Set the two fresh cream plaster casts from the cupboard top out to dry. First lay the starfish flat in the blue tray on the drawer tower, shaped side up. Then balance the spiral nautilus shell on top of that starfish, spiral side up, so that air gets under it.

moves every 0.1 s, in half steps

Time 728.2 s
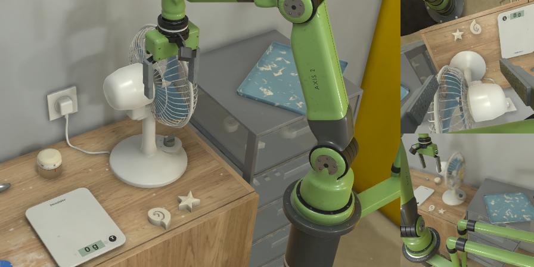C540 R495717545500600500418500443104

R500500500500500500470
R504512493
R511532480500498500500
R518558468500496500500
R523580465500496500500
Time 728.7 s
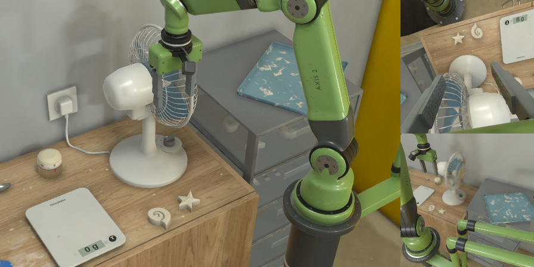C540 R498725540500600500419500442074

R527598470500496500500
R527608478500494500500
R525612487
R524610489500496500500
R523614494500496500500
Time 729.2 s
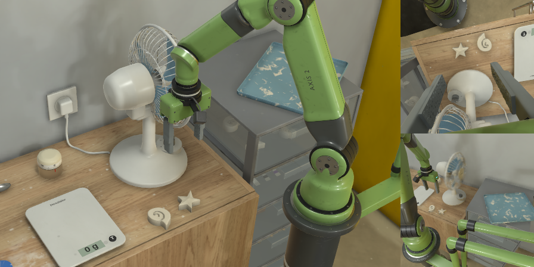C540 R504753536501600500421500439074

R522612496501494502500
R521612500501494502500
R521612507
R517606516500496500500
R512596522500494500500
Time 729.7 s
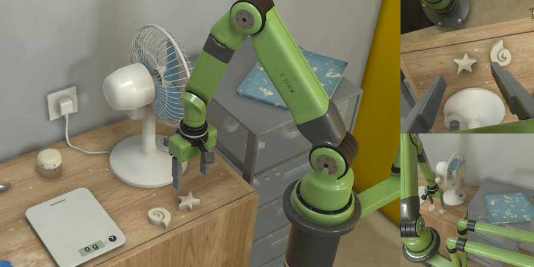C540 R509782537500600500423500436074

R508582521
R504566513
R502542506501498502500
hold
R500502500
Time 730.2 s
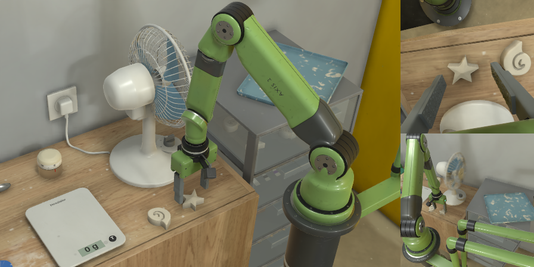C540 R510793540500600500425499434074

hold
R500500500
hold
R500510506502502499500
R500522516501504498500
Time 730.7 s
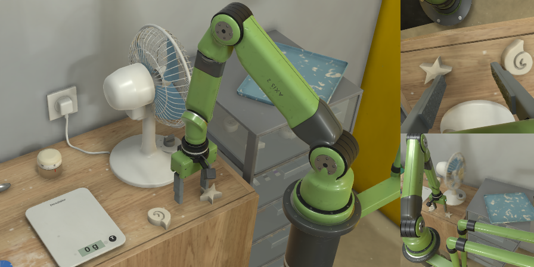C540 R510795540500600500424500435074

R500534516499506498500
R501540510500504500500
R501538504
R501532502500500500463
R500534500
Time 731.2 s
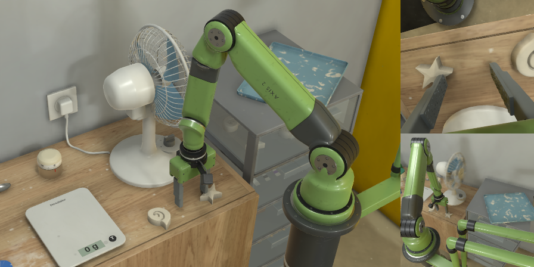C540 R511800543503600501421503438067

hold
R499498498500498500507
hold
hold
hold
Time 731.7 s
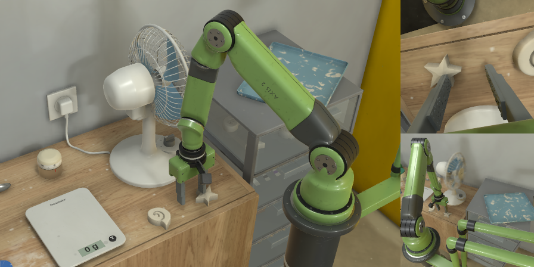C540 R511800543504600501422504438063

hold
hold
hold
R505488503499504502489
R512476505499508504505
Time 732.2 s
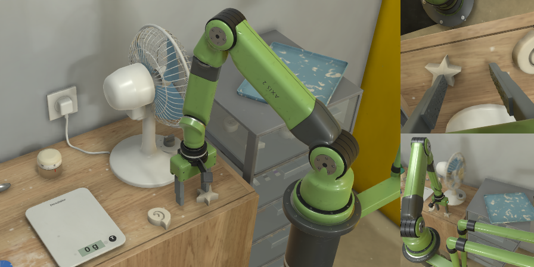C540 R511799544503600501420502440069

R524472512499508504500
R536478517499508502500
R537484521499508502500
R530492517499508504500
R517496510
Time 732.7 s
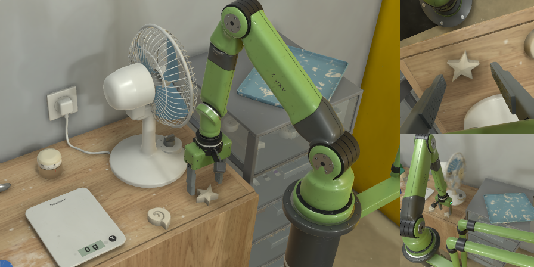C540 R519794547499600500416499445074

hold
R502500499
hold
R500504500
R499516498499500498500
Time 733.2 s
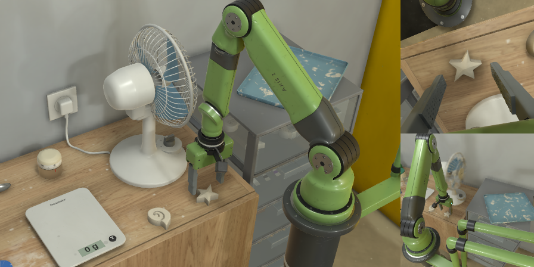C540 R519795548499600500416499445074

R499530498
R499538498501500498500
R500538500
R500532500
R500524500
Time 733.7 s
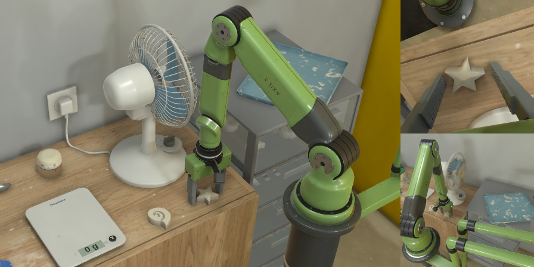C540 R519803547500600500416500445074

hold
R500504500
hold
R500500500500500500464
hold
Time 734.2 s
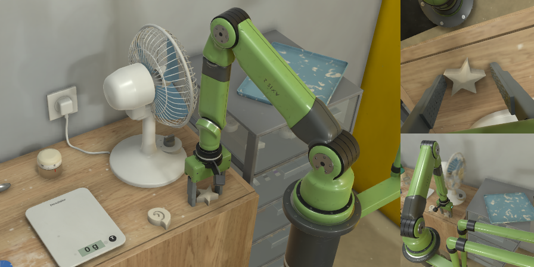C540 R519804547500600500416500445068

hold
hold
hold
hold
hold
hold
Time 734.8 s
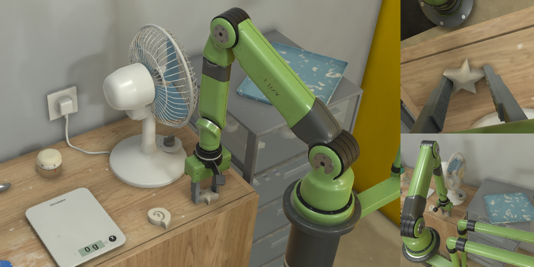C540 R519804547500600500416500445051

R502478499
R504454501
R511426503
R522410506
R541400514
